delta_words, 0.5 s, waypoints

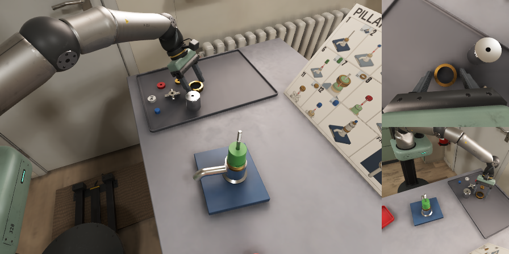R -28 509 631, 37 90 -23, -53 1 -85, 70. Base. Camera 530, -7 76 64, 100 9 0

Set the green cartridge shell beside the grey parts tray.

R up 32 tipaway 0 B500500500
